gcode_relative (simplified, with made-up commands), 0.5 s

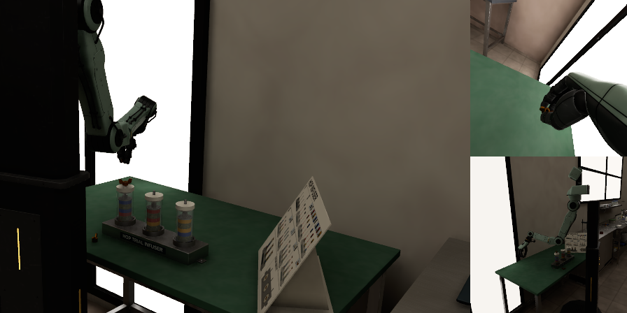R 633 152 169, 1 0 -100, 56 83 1, 7, tips 20 43 149, 32 67 150, 8 71 150, -13 52 67. Base. Camera -1141 -815 660, 94 27 -23, 29 -96 5

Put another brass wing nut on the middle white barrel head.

G91 G1 X-2.5 Y-12.7 Z10.0 A0.1 B-0.1 C-1.2 S0.0
